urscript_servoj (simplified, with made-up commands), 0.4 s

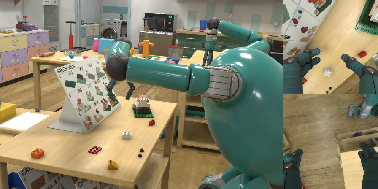R joints 129 145 -73 130 117 -107 -72, 248 -462 944, 0 1 -100, 0 100 1, 126, tips 0 -75 146, 12 74 147, -12 74 147. L joints 119 49 -68 93 -86 97 -67, 533 59 850, 2 1 -100, -75 -66 -2, 49, tips 0 34 146, 12 -32 147, -12 -32 147. Torso joints 315. Base. Camera -54 1261 1251, 36 -89 -28, -92 -39 5
right: servoj([2.2523, 2.5274, -1.2825, 2.2731, 2.0380, -1.8601, -1.2584])
right: rq_move(0)
right: set_thumb([0.000, -0.075, 0.146])
right: set_index([0.012, 0.074, 0.147])
right: set_middle([-0.012, 0.074, 0.147])
left: servoj([2.0836, 0.8490, -1.1940, 1.6296, -1.5050, 1.7003, -1.1656])
left: rq_move(157)
left: set_thumb([0.000, 0.034, 0.146])
left: set_index([0.012, -0.032, 0.147])
left: set_middle([-0.012, -0.032, 0.147])
set_torso([0.315])
set_base([0.000, 0.000, 0.0000])

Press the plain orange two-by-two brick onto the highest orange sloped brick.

right: servoj([2.2518, 2.5267, -1.2820, 2.2737, 2.0374, -1.8606, -1.2575])
left: servoj([2.0021, 1.0962, -1.1580, 1.6294, -1.4941, 1.7002, -1.1922])
left: set_thumb([0.000, 0.033, 0.146])
left: set_middle([-0.012, -0.033, 0.147])
